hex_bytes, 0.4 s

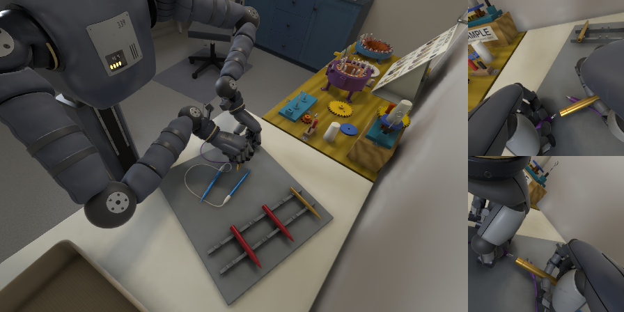R 69 581 466, 33 92 -18, 91 -37 -18, 0, tips 18 37 105, 19 57 108, 7 45 62, -10 43 56, -22 42 51. L 88 602 550, -8 94 -33, -98 -2 19, 0, tips 18 -37 104, 19 -54 106, 6 -45 62, -10 -43 56, -22 -42 50. Base. Camera 603, 6 76 64, 100 -7 0

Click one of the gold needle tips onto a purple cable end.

80180C80F800800800FFF800800800800800800800800800800800800800800800800800800800800800FFF800800800800800800800800800800800800800800800800800800
